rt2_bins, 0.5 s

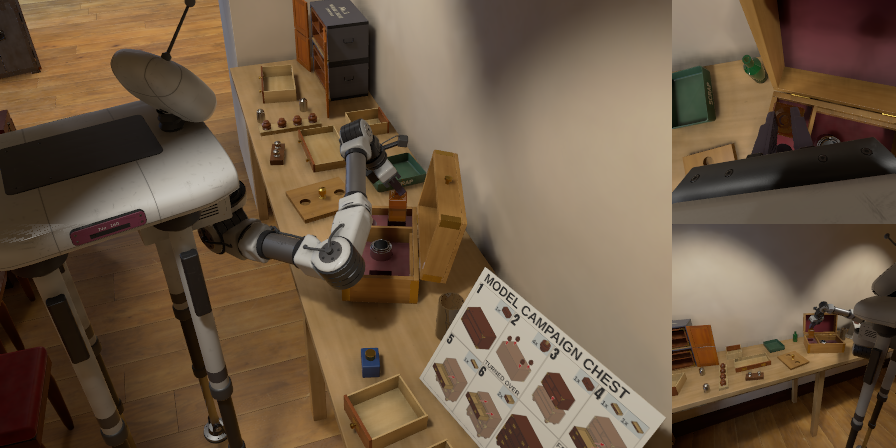R 708 -63 182, 53 -8 -84, -15 -99 0, 19. Base. Camera -56 -1166 1115, 36 70 -62, 88 -48 -3

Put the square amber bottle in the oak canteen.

0 127 127 119 128 128 128 255 128 128 128
